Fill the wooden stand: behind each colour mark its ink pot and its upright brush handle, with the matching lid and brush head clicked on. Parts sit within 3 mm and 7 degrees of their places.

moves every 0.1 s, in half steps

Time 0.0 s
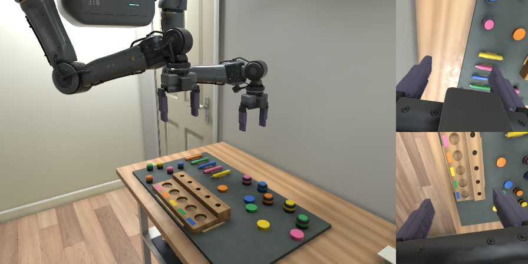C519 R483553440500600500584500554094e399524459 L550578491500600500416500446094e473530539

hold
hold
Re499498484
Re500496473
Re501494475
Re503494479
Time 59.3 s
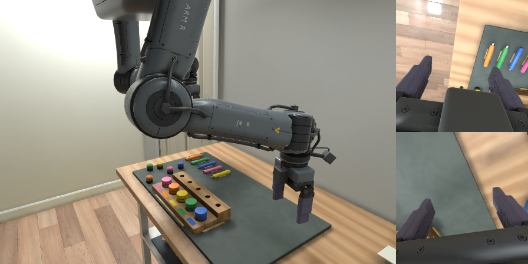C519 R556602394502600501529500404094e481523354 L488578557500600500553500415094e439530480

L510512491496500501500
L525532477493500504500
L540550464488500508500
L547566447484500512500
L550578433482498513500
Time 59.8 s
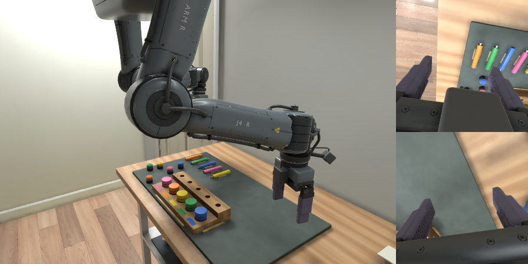C519 R556602394502600501529500404094e481523354 L495589548494599491553496415094e442530483

L548582422484498518500
L536580417485500522500
L523574420487502525500
L511566428492502524500
L500554441495500521500
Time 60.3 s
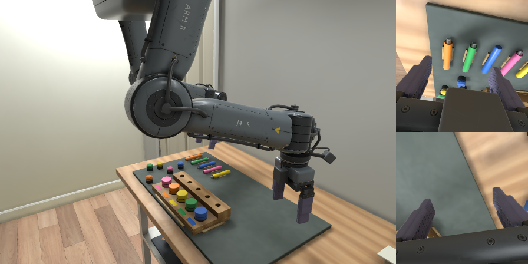C519 R556602394502600501529500404094e481523354 L504612525471593479554497416094e450529487

L494540454496500517500
L494524473498500510500
L498510489498500504500
hold
hold
L500500500500500500460
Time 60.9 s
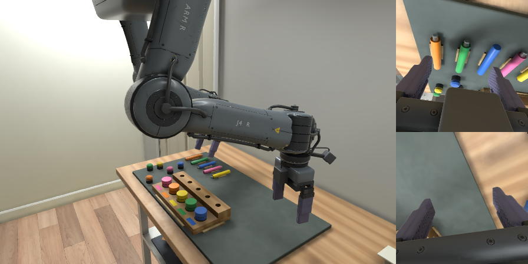C519 R556602394502600501529500404094e481523354 L503616520465591477554500416094e453529488

L500500500500500500460
L500500500500500500460
L500500500500500500460
L500500500500500500460
L500500500500500500472
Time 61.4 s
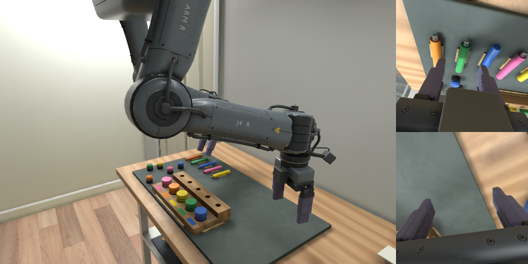C519 R556602394502600501529500404094e481523354 L503616520464591477554500416045e453529488

hold
hold
L500504500
L499520499
L500536497
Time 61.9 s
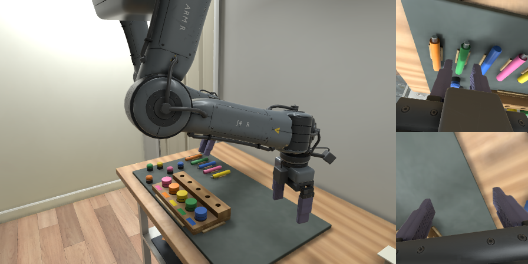C519 R556602394502600501529500404094e481523354 L502618520464591477554500416032e454529488

L501538499
L501532501500500500468
L500520500
L500506500
hold
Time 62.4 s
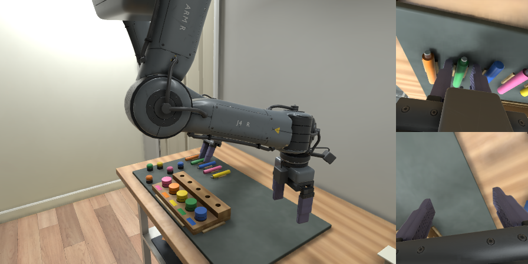C519 R556602394502600501529500404094e481523354 L503625520464591477554500416032e458528490

hold
hold
L499496499
L500470497501502499500
L500440494
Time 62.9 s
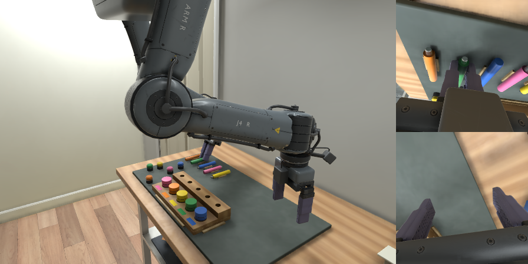C519 R556602394502600501529500404094e481523354 L502624520464591477554500416015e456528489

L501418486502500493500
L500408473505502485500
L500420449510506475500
L501440426513508467500
L503466411516508458500
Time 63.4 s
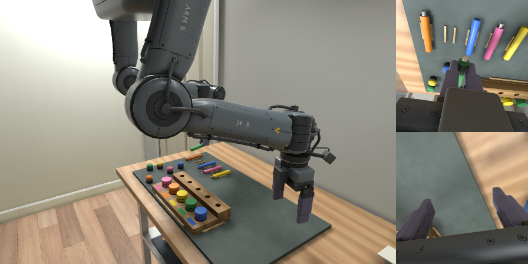C519 R556602394502600501529500404094e481523354 L503603511479596484551497414015e434530475

L505486404519508453500
L505496398521510452500
L507498397521510449500
L507496397521510449500
L505496395521510449500e416456484
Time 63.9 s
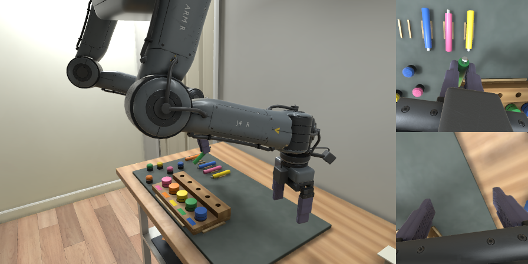C519 R556602394502600501529500404094e481523354 L504599481527596504539493408015e404520465

L504494397521510449500
L504494394521510449500
L503492395521510449500
L501492397521510449500
L503492395520510450500
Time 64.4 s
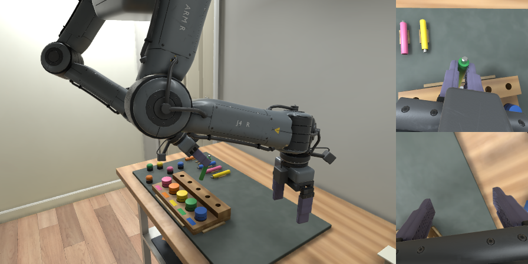C519 R556602394502600501529500404094e481523354 L505597452569570517528495404015e393511458

L502494398519510453500
L500504416518508460500
L499512442511506471500
L501510472505504485500
hold
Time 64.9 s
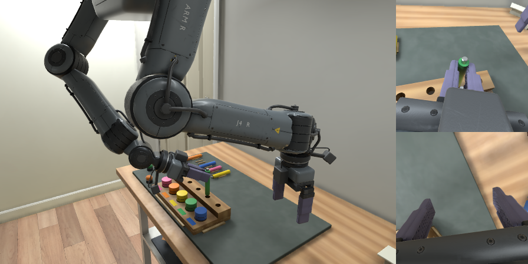C519 R556602394502600501529500404094e481523354 L504598433588543519521500402015e399513452

hold
hold
hold
L501504501
L500510503
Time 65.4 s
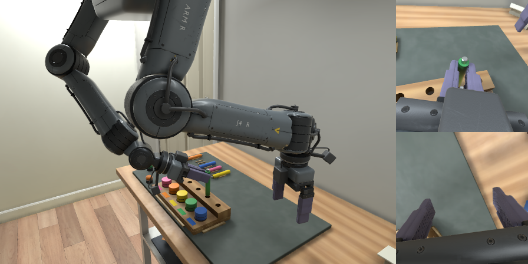C519 R556602394502600501529500404094e481523354 L504599433589542518520500402015e400513452

L501512501
L501512501
L500512500
L499512501501500501500
L501510501
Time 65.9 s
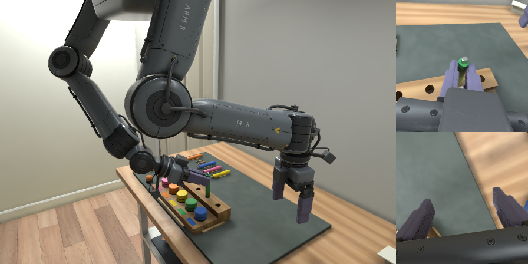C519 R556602394502600501529500404094e481523354 L505603433589543518520500402015e402515451

L500510500
L500510500
L500512500
L500512500
L500510500
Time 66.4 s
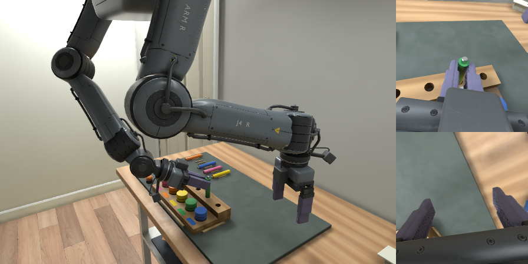C519 R556602394502600501529500404094e481523354 L505606433589543519520500402015e404516451

L500510500
L500512500
L500510500
hold
hold
L500502500500500500515
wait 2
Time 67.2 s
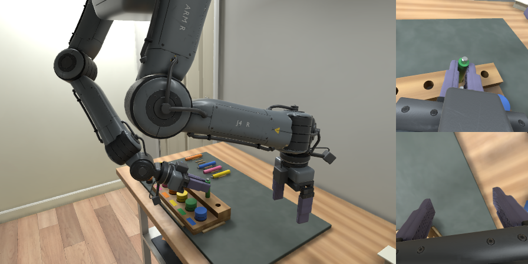C519 R556602394502600501529500404094e481523354 L504608433589542519520500402015e406516451

hold
hold
hold
L500490500
L500460500
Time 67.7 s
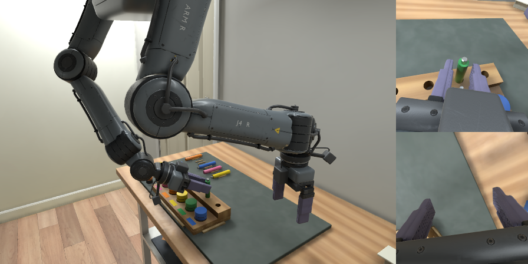C519 R556602394502600501529500404094e481523354 L505607433589542519520500402030e406516451

L501436504504502502500
L502428511518512508500
L506434522530522513503
L507458529537528515500
L508484530542532516500
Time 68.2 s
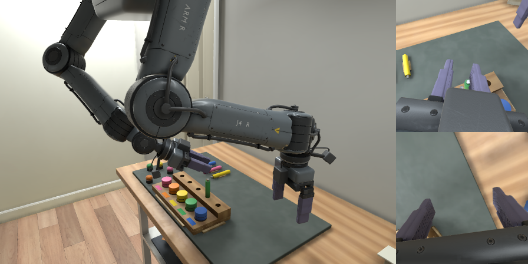C519 R556602394502600501529500404094e481523354 L506591438587547515505521402030e394513460

L510498532543532518500
L508502533543532518500
L507502532543532518500
L507504532543532518500
L507504532543532518500
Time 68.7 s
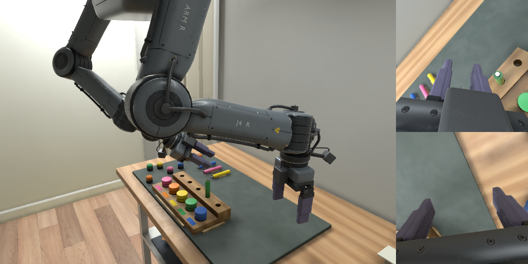C519 R556602394502600501529500404094e481523354 L508591446582557509470557423033e394516473

L507502534543532518500
L507502534543532518500
L508502533541532519500
L507504532541532519500
L507502534543532518500
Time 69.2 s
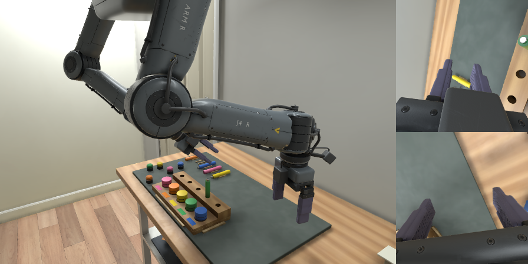C519 R556602394502600501529500404094e481523354 L510592455575565510443572460033e397518483

L507502534543532518500
L507502534543532518500
L508502536543532518500
L507502534543532518500
L507500534543532518500
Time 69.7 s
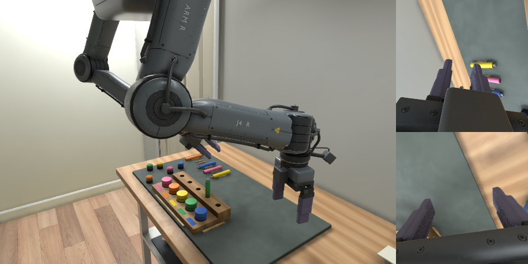C519 R556602394502600501529500404094e481523354 L512592465567572518425565516033e403521490

L508500536543532518500
L508500536543532518500
L507502537543532518500
L505500536543532518500
L508504536543532518500
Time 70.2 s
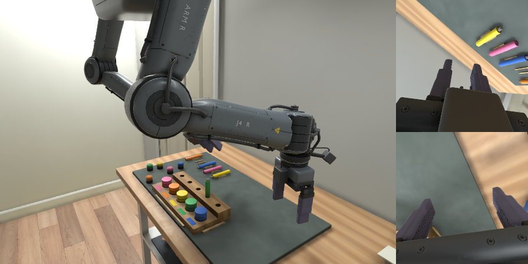C519 R556602394502600501529500404094e481523354 L514592475562574527428539557033e409523495

L508518536543532518500
L508540533540530518500
L506572527532524514500
L505592517522516510500
L502584509512508505500
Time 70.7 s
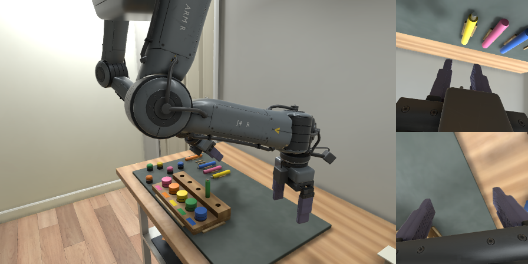C519 R556602394502600501529500404094e481523354 L516605483560571537444504583033e418526496

L500562503
L499532501
hold
hold
L500518497
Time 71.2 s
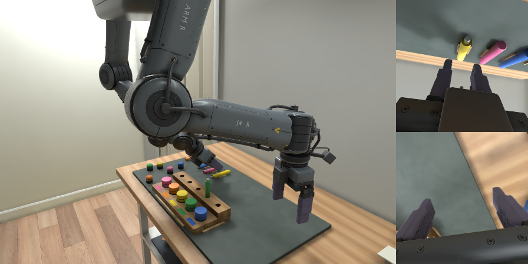C519 R556602394502600501529500404094e481523354 L516616484560570539446500584033e422527493

L499538496
L500540497
L500534500500500500467
L500518500
L500506500
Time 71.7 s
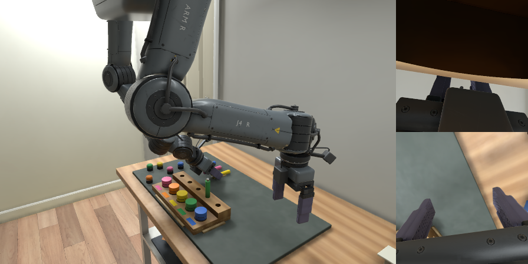C519 R556602394502600501529500404094e481523354 L516624483560570539446500584033e426528489

hold
hold
hold
L501496499
L501470499
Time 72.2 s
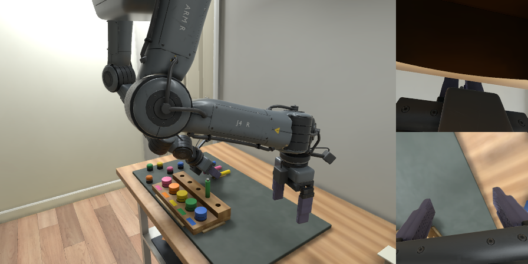C519 R556602394502600501529500404094e481523354 L516624484559571539445500584015e426528489

L501440499
L494418497493496501500
L492408491484488501500
L488428481474478501500
L484456474464470502500
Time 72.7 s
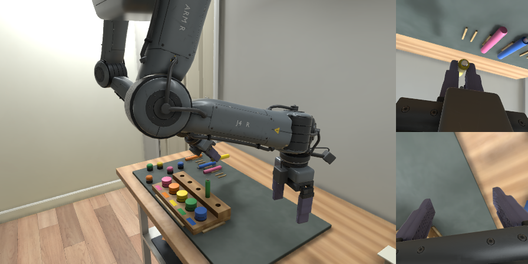C519 R556602394502600501529500404094e481523354 L514604481555576535438509578015e416525495

L483478469460466501500
L482494471457464501500
L482500468457466501500
L483500469459466502500
L482500468459466502500
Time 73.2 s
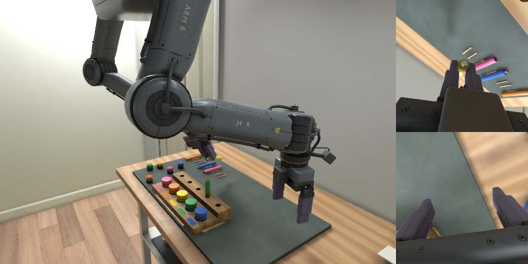C519 R556602394502600501529500404094e481523354 L509601473545588519417533545015e408523490

L483498467457466501500
L483498467457466501500
L485498468457466501500
L485498468457466501500
L485498468457466501500
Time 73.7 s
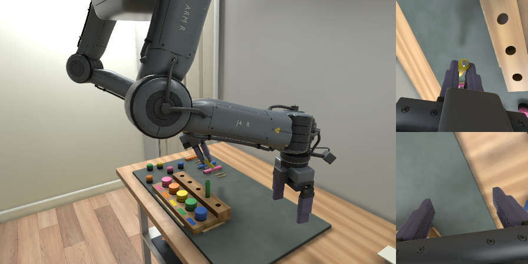C519 R556602394502600501529500404094e481523354 L504601464541591496409541500015e399519480

L485496468459466502500
L485496468459466502500
L485496465457466501500
L485496465457468501500e494486446
L486494467456468502500
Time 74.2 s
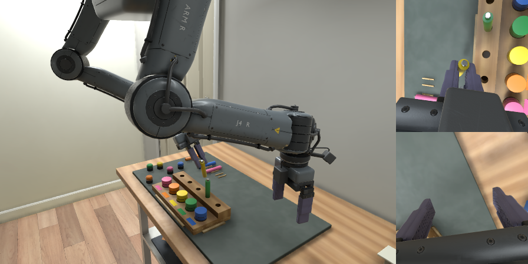C519 R556602394502600501529500404094e481523354 L500600455545586474416530455015e394515466

L488494468456466502500
L489496470459466502500
L488498468460468501500
L490502474466472501500
L492506483474480501500
